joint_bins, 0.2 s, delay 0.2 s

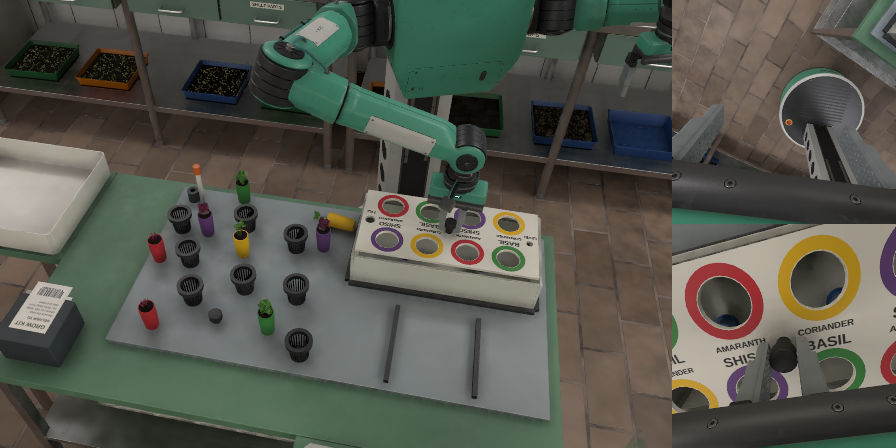R joints 108 31 -114 109 -80 72 96, 534 -113 133, -1 -1 -100, -40 -92 1, 23. L joints 108 71 -76 126 -66 111 -119, 398 332 338, 0 0 -100, 0 -100 0, 110. Torso joints 658. Base. Camera 1403 -512 1110, -68 12 -73, 17 99 1

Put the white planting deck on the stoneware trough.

126 128 126 130 123 125 132 1 128 128 128 128 128 128 128 255 128 128 128 128
